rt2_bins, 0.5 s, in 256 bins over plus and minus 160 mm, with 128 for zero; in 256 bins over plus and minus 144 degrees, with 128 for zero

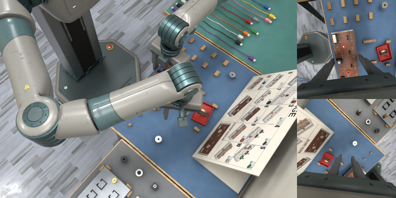R 649 -135 117, 0 0 -100, -84 -54 0, 38. L 522 -4 68, 0 0 -100, 100 0 0, 99. Base. Camera 767 -409 920, -25 31 -92, 76 65 0

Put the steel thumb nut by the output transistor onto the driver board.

0 128 117 119 128 128 128 180 129 129 156 128 128 130 58 128 128 128
